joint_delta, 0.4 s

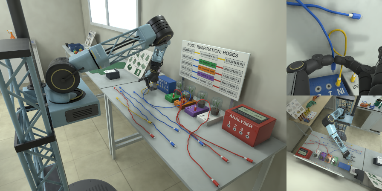R joints 11 68 51 90 -48 38 -44, 747 364 47, 0 33 -94, -10 94 33, 1, tips 0 -15 158, 30 116 164, 0 9 160, -30 116 164. Torso joints 605. Base. Camera -23 -839 659, 46 78 -43, 86 -51 0

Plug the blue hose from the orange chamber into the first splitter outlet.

R499522501462501505498499t500502498i500500499m500495497r500500500 T501 B500500500
